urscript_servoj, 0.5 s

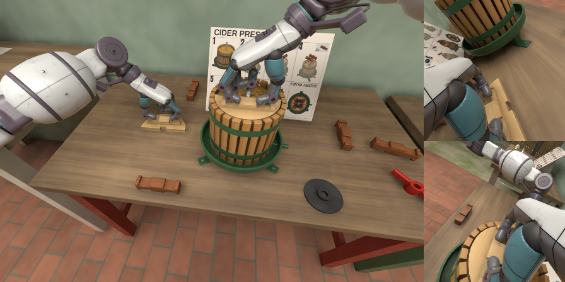R joints -16 127 54 119 132 -46 -32, 601 -112 228, -11 2 -99, 20 98 0, 19, tips 24 30 134, 25 84 136, 9 55 79. L joints 101 42 -65 87 104 -77 -61, 767 139 36, 0 -1 -100, 15 99 -1, 29, tips 24 -24 134, 24 -93 136, 8 -54 93. Torso joints 280. Base. Camera 255 -5 505, 64 -4 -76, -7 -100 0
servoj([-0.2772, 2.2167, 0.9423, 2.0764, 2.3109, -0.7981, -0.5580]) # right
rq_move(214) # right
set_thumb([0.024, 0.030, 0.134]) # right
set_index([0.025, 0.084, 0.136]) # right
set_middle([0.009, 0.055, 0.079]) # right
servoj([1.7650, 0.7373, -1.1383, 1.5184, 1.8139, -1.3368, -1.0692]) # left
rq_move(192) # left
set_thumb([0.024, -0.024, 0.134]) # left
set_index([0.024, -0.093, 0.136]) # left
set_middle([0.008, -0.054, 0.093]) # left
set_torso([0.280])
set_base([0.000, 0.000, 0.0000])

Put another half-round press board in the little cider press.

servoj([-0.2792, 2.2178, 0.9421, 2.0750, 2.3115, -0.7983, -0.5591]) # right
rq_move(246) # right
set_thumb([0.025, 0.045, 0.128]) # right
set_index([0.028, 0.069, 0.129]) # right
servoj([1.7509, 0.7343, -1.1392, 1.5117, 1.8058, -1.3284, -1.0803]) # left
